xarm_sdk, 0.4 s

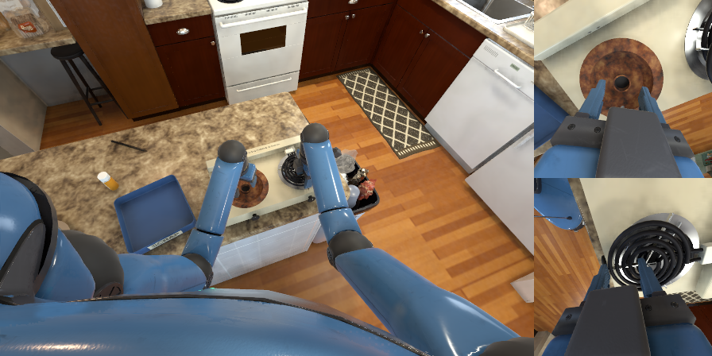R 568 -20 127, 0 -1 -100, 85 53 0, 52. L 515 189 123, 21 -1 -98, -6 -100 0, 60. Base. Camera 98 14 866, 51 11 -85, 21 -98 0
right.set_servo_cartesian([567.9, -20.4, 127.4, -179.8, 0.3, 122.2])
right.set_gripper_position(468)
left.set_servo_cartesian([515.1, 188.9, 122.6, 180.0, -12.1, -3.6])
left.set_gripper_position(545)
base.move(0.0, 0.0, 0.0)

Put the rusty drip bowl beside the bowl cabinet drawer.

right.set_servo_cartesian([567.7, -20.1, 128.0, -180.0, 0.3, 122.2])
right.set_gripper_position(381)
left.set_servo_cartesian([515.2, 188.9, 78.3, 180.0, -12.1, -3.6])
